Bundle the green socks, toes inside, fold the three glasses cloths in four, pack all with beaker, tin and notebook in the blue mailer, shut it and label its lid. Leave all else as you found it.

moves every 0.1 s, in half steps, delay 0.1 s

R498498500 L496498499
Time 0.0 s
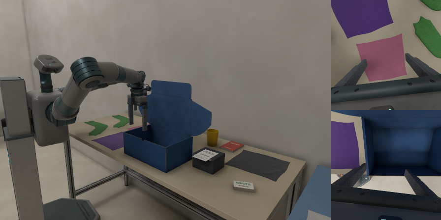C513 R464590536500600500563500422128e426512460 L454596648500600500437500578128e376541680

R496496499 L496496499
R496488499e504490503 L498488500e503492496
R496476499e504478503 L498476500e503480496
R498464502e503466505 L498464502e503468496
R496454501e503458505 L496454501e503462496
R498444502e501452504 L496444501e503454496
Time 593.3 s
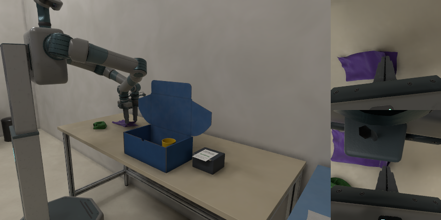C513 R427621659506599511572503431002e459511587 L439621678497600502573504432002e368516699

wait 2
R496492499 L496494499
R494484501 L493488503498500498500
R491472507498500498500 L491480507496502497500
R489464508499500496500e495474520 L489474508496502497500
R484460512499500496500 L486472510496502497500
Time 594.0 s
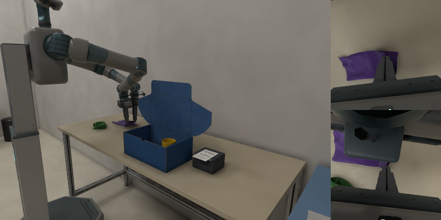C513 R426618660507599511572503431002e459509589 L439619679498600501572502431002e365515702

R482462512 L484474512496500497500
R479468517498500498500 L480476515
R475472521 L477476519
R473474522 L477478519e483482520
R475478523 L477480519
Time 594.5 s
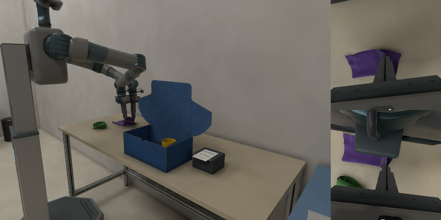C513 R422611663509599510572500431002e456505594 L435614683499600499572500431002e360511708

R477482517 L482484514
R486488512 L486488510500500500500
R491492505 L491492505
R496496501
hold
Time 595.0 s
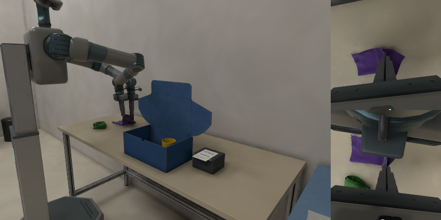C513 R418608667509599510572500431002e454504597 L432611686499600499572500431002e358509710

hold
hold
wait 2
R503500494 L503502494
R505502493 L508508489
R510506487 L513514482
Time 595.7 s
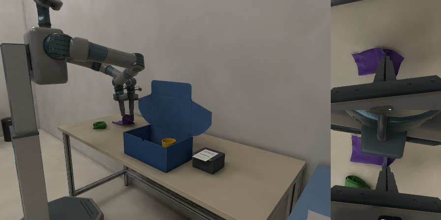C513 R418608667509599510572500431002e455504596 L432611685499600499572500431002e358510710

R512508484502500498500 L518518476500500500500
R515510480 L520522475
R517510480e508502489 L522524475
R517512480500500498500 L520526475500500500500
R514512484 L518526476
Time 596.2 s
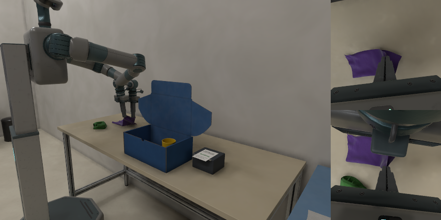C513 R422611664510599511572500431002e457504593 L436616681499600499572500431002e363514704

R512516484502498498500 L515530480
R512516486 L513532482
R512518486502500498500 L512532484
R510516487 L510532485
R506512489500500498500 L508526489
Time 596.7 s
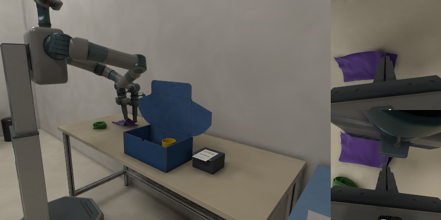C513 R425615661511599512572500431002e458507590 L440623676498600498572500431002e367519698

R503508492 L505518493
hold
hold
hold
R496494497502500498500 L498500498500500500500
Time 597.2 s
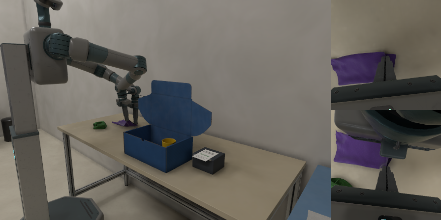C513 R426617660512599512573500431002e458508589 L441626675498600498572500431002e368521697

R496494499505500497500 L497500493
R496492499507500493500 L494500489498498502500
R496492501509500491500 L492500485498498502500
R494492501509500491500 L492498487
R496494499507500493500 L494498489498500502500
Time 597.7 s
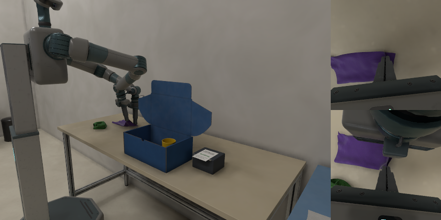C513 R426616660516597517573500431002e459508589 L440627673497600497573500431002e368521696

R498496500505500497500 L495498493
hold
hold
hold
L501498496502500500510
L503498494502500500515
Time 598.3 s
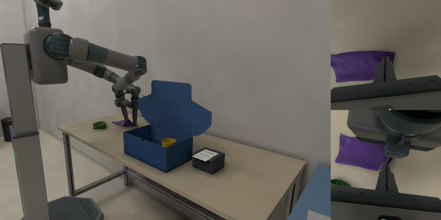C513 R426616660518597519573500431002e459509589 L439627672496600496573500431007e368522696

R498496498 L505498491e518498484
L508498489502500502513
L510498487
L510498487502500502510
L508498487
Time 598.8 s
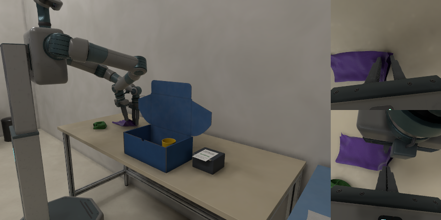C513 R426616660518597519573500431002e459508589 L441627671495600497573502431040e371521693

L508498489502500500504
L505500493
L505498493
hold
hold
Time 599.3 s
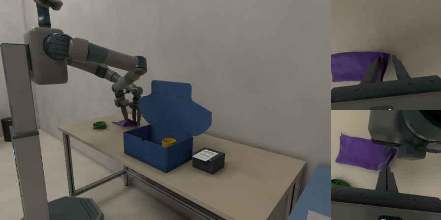C513 R426616660518597519573500431002e459508589 L443627669495600498573503431044e373521691

hold
L498498500
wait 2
L496502497
L496504497
L496510499502500502500
L498512500
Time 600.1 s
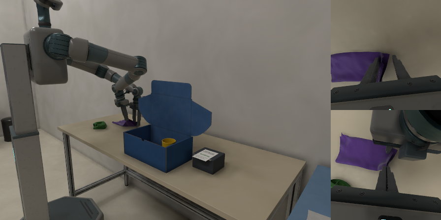C513 R426616660518597519573500431002e459508589 L443628668495600498573503431044e373522690

L498512500
L498508500
hold
hold
hold
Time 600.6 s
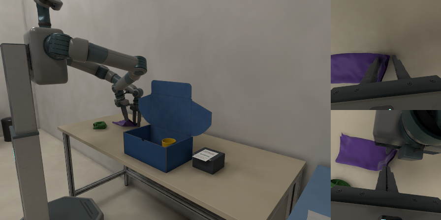C513 R426616660518597519573500431002e459508589 L443630669494600499572504431044e374523688

hold
R498496500
R496494499 L496498497
R494490501500500498500 L494498497
R493488503 L492498497502502500500
R493488505 L492498497
R493488503502502498500e497490510 L492498497502500502500
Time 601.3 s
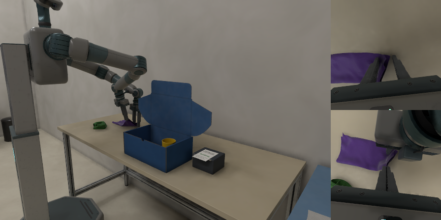C513 R425614661518596519573500431002e458508589 L442630668493600499572504431044e374523689

R494490501e497492508
R496490501 L496498497
hold
hold
hold
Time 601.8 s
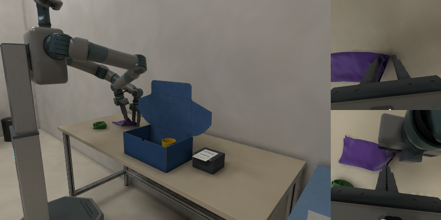C513 R425613661519596520572500430002e458506590 L442630668492600500572505431044e374523688

hold
L498500500
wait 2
L496500497500500500496
L496500499
L496500501500500498496
L495500503
L493500503500502498496
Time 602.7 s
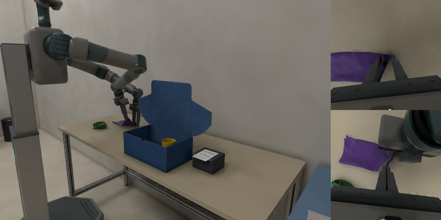C513 R425613661519596520572500430002e458506590 L441630668492600500572505431036e373523689

L493500503
L493500503500500500496
L495500503
L495500503500500500496
L495500503
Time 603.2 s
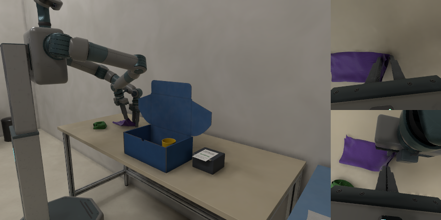C513 R425613661519596520572500430002e458506590 L441630669492600500572505431024e373523690

L493500503500500500496
L493500503
L493500503500500498496
hold
L496500501500500500496
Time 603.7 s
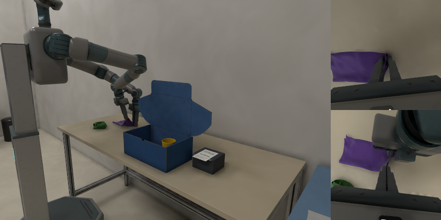C513 R425613661519596520572500430002e458506590 L440631670492600500572505431017e372523691

L496500501
L496500501500500500497
L493500503
hold
hold
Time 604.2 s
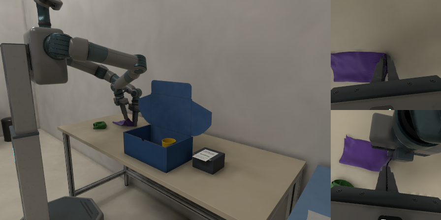C513 R425613661519596520572500430002e458506590 L439630671492600500572505431009e371523691

hold
hold
L498500500500500500497
L496500501
L493500503
L493500503502500498497
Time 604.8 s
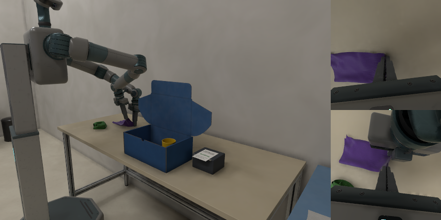C513 R425613661519596520572500430002e458506590 L439630671492600499572505431003e371523692

L493500503
L496500501
hold
hold
R496496499 L498492502500500500506
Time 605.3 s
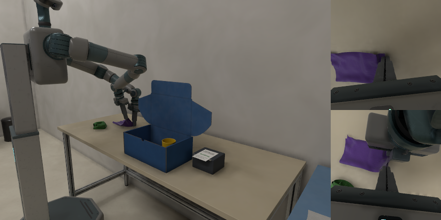C513 R425613661519596520572500431002e458506590 L438630672493600500572506431002e370523693

R494494501500498500500 L497482506
R491492505498498502500 L496468512498500498500
R489490506 L496458514
R489488506498500502500 L495452518499498496500
R489488508498500502500 L493452519
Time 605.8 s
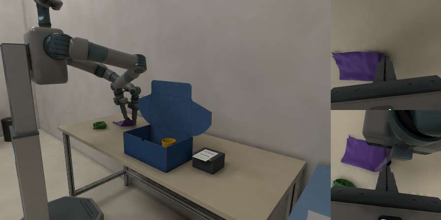C513 R423612663518596519573500431002e458506592 L438625674494600500572504431002e368519697

R489488508497500504500 L491452521
R486488510495500503500 L487454522500500498500
R482488512495500503500 L482458524501500496500
R476486515495500503500 L478460527499500496500
R471484516495500503500 L473464531499500496500e469474536
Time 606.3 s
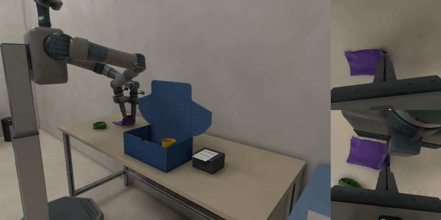C513 R421609665516597516573500431002e456504595 L435615679496600500572502431002e363513705

R471486520495500503500 L471468534499500496500
R469488522495500503500 L471474536
R466492525495500505500 L469482534
R466494527e473502532 L469486532498500500500
R466494527497500504500e473502531 L469490530
